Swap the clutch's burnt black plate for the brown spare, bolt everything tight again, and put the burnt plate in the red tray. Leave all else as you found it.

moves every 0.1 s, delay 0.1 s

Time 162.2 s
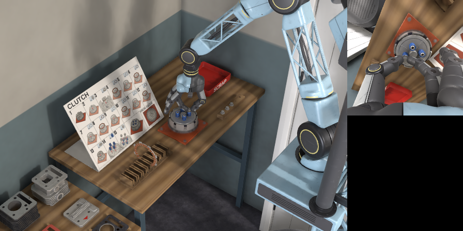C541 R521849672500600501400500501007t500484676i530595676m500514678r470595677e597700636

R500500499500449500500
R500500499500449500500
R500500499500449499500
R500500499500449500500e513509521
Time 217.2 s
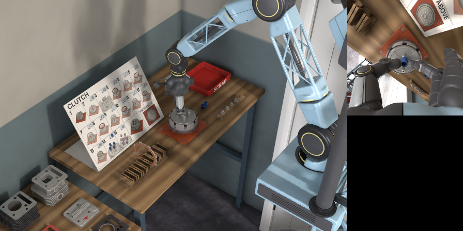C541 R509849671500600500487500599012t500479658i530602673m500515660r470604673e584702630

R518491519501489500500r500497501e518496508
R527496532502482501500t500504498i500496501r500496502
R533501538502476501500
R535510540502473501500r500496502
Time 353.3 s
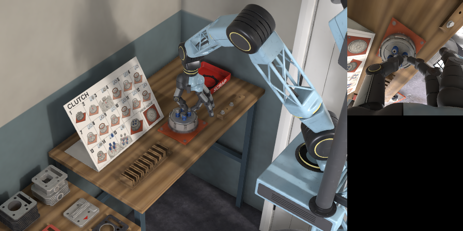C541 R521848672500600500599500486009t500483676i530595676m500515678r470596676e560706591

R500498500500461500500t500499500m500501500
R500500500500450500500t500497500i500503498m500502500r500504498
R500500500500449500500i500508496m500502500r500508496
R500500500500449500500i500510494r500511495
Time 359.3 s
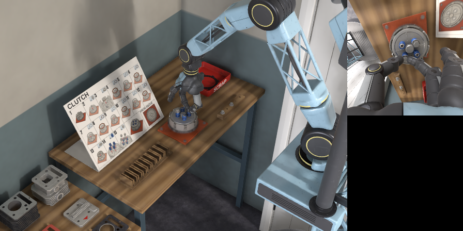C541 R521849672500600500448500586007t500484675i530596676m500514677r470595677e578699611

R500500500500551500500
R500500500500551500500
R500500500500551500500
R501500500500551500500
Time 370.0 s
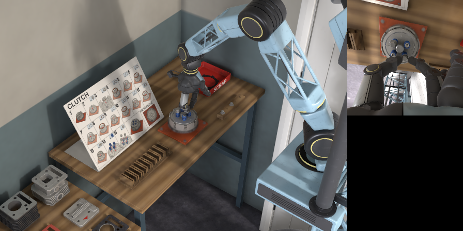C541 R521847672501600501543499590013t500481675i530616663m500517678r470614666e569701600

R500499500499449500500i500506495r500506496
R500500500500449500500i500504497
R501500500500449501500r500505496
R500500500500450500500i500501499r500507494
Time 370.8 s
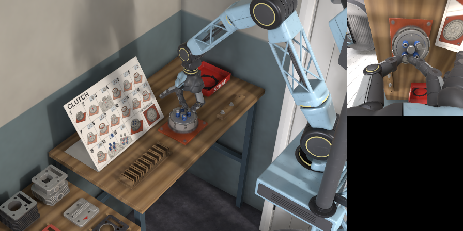C541 R521847672500600500416500555014t500480675i530624657m500518678r470623659e580698612

R500500500500451500500
R500500501500451500500r500503497
R500500501500451500500r500503497
R500500500500451500500e508500510
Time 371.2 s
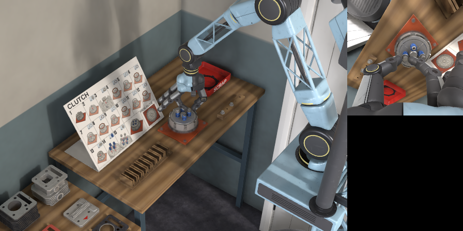C541 R521847672500600501401500488014t500480675i530624657m500518678r470623659e584697617

R500499500500451500500
R500499500500451500500
R500500500500451500500
R500500500500451500500
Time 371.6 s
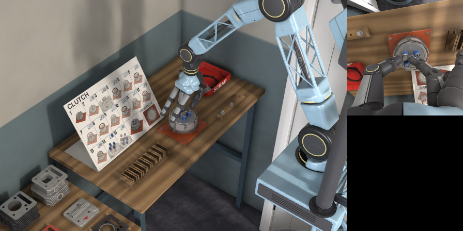C541 R521847672500600500432500427014t500480675i530624657m500518678r470622659e588697622

R500500500500451500500
R500500500500451500500
R500501500500451500500
R500502500500451500500
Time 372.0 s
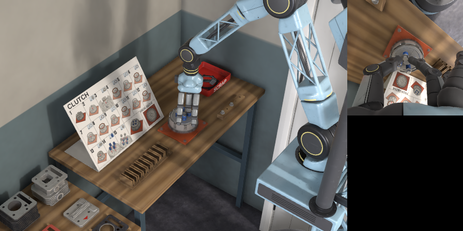C541 R521847672500600500495500400014t500480675i530624657m500518678r470622659e592698627

R500503500500462500500
R500504500500480500500
R500504500
hold
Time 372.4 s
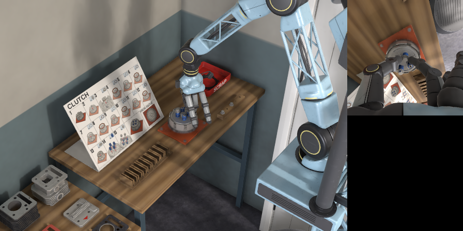C541 R521849672500600500538500408014t500480675i530624657m500518678r470622659e594699632

hold
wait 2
Rt500503500m500497500r500502498
Rt500504500m500495500
R500500499
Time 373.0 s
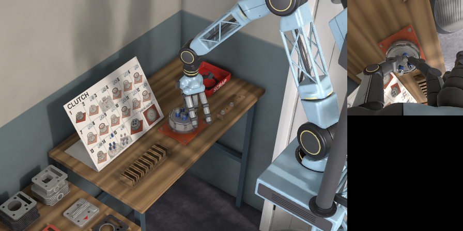C541 R521849672500600500537500407014t500480675i530624657m500518678r470622659e594699632

Rt500504501m500501500r500503497
R500500500t500502499m500494498
R500500500500503500500t500504498i500496503m500491497r500501499
R500500500500520500500t500506497i500495504m500489496r500499500
R500500500500538500500t500507497i500495505m500489496r500499501e490498487
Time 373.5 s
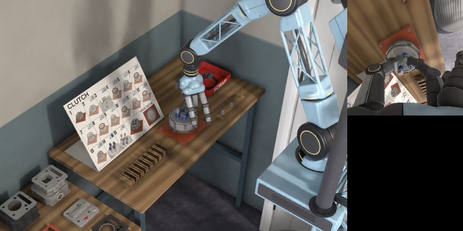C541 R521849672500600500536500407009t500483676i530624657m500515678r470621661e594699632

R500500500500548500500i500496504m500489496r500499501
R500500500500549500500t500508497i500494505m500487495
R500500500500549500500t500509497m500487495r500499501
R500500500500550500500t500510496i500495504m500486494
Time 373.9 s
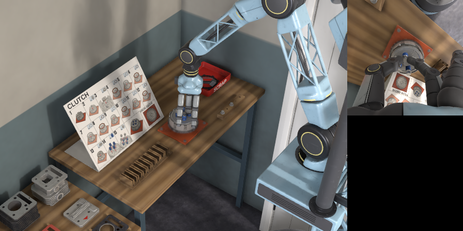C541 R521849672500600500477500403008t500483675i530618663m500514678r470618663e590698627

R500500500500550500500i500494504m500485494r500497502
R500500500500550500500t500511495m500484493
R500500500500549500500t500512495m500483493r500498501
R500500500500549500500i500496503m500482492r500496503
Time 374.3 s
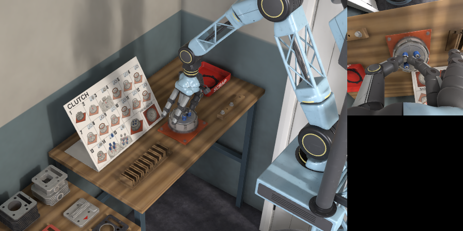C541 R521849672500600500419500441007t500484675i530611668m500514678r470615665e586698622

R500500500500549500500t500513495i500495503m500481492r500494504e487501485
R500501500500550500500t500514494i500495503m500480491r500493505
R500500500500550500500m500479490r500495503
R501500500499549500500t500515493i500496502m500478490r500496503
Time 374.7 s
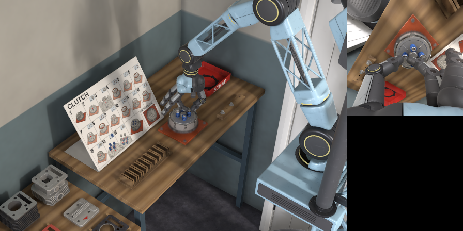C541 R521849672499600500400499507006t500484675i530606671m500513678r470610669e582698616

R500501500499549499500i500496502m500478490r500497502
R500501500500549499500t500516493i500495502m500477489r500496502
R500501500500550499500i500495502r500499500
R500501500500550500500t500517492i500496502m500475488r500498501
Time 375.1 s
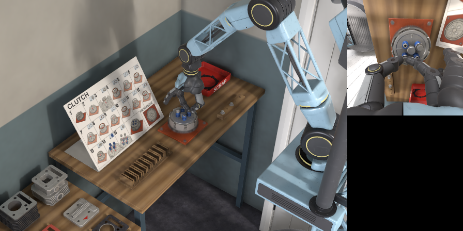C541 R521849672500600500428500569004t500484675i530601673m500511676r470605672e577699611

R500501500500550500500i500496502m500475487r500496502
R500501500500551500500
R500501500500551500500e484506482
R500501500500551500500t500518492i500498501r500496502
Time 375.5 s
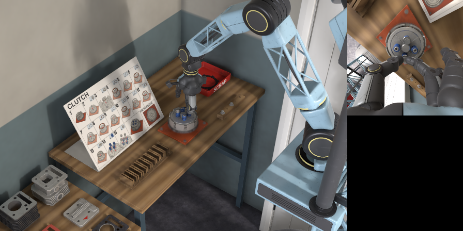C541 R521849672500600500491500600004t500484675i530597675m500511676r470601673e573700606

R500501499500546500500
R500501500499528500500
Rr500497501
hold
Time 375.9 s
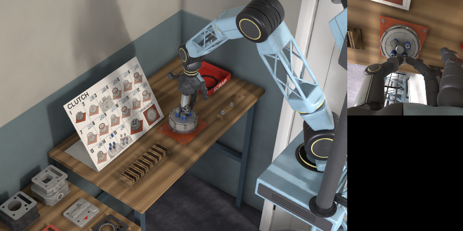C541 R521849672500600500549500587004t500484675i530595676m500511676r470598675e568702600

R500501499
R500501499500500500500
R500501499500509500500
R500501499500523500500
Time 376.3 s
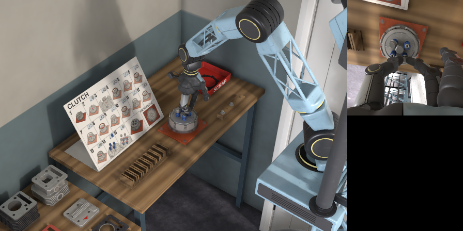C541 R521849672500600500552500586005t500484675i530595676m500512677r470595676e568702600

R500502499500532500500
R500502499500535499500
R500501499500536499500
R500501499500535500500
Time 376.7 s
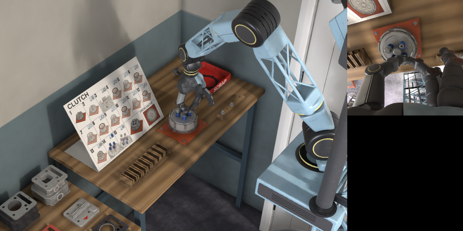C541 R521849672500600500583499555005t500484675i530595676m500512677r470596676e564704596

R500501499500526500500
hold
hold
hold
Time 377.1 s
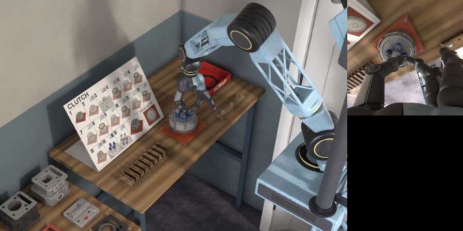C541 R521849672501600500596499528006t500484675i530595676m500512677r470596676e561706592

Rt500512495m500482492r500499500
Rt500503499m500496499r500499500
Rt500499500m500500501r500501500
Rm500501500r500501500
R500500499t500499500
R500497500t500499500m500500499
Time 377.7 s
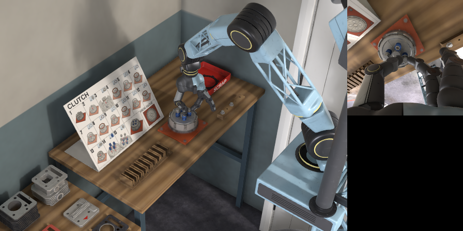C541 R521849672501600500596499528009t500482676i530595676m500515678r470596676e561706592

R500493500500498501500t500499500m500500499
R500490500500495501500
R500489500500486500500
R499490500500475500500t500499500i500512494m500501501r500512494
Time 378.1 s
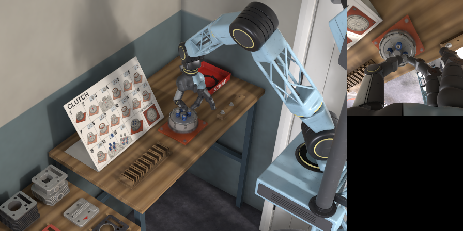C541 R521846672500600500595500531011t500481676i530595676m500515677r470596676e563704592

R498492500500461500500i500517491m500502501r500517490
R498495500500452500500i500517490r500517490
R496496500500449500500i500516489m500502501r500515489e512494514
R496497500500449500500i500514489r500513490
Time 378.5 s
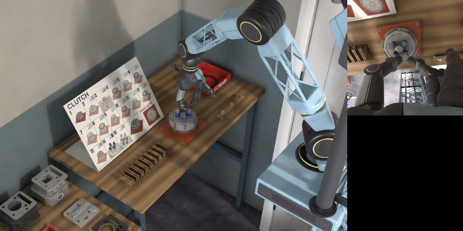C541 R520843671500600500569500573013t500480676i530609669m500516678r470610668e569701596

R496498499500449500500i500511491r500510492
R496499499500449500500r500507495
R495499499500450500500i500503497
R495499499500450500500i500502499
